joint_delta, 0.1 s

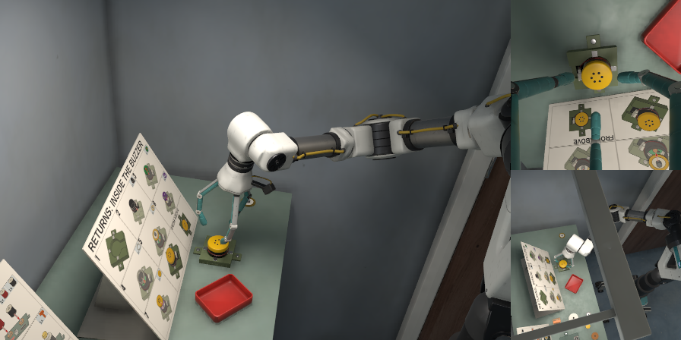R joints 48 34 -57 103 49 -96 -10, 615 -163 893, 19 1 -98, 44 89 9, 68, tips 0 -40 199, 35 20 199, -35 20 199. Torso joints 434. Base. Camera 307 753 1749, 20 -80 -57, -95 -30 8

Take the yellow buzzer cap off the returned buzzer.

R536446489366566466452501t500500500i500500500m500500500 B500500500
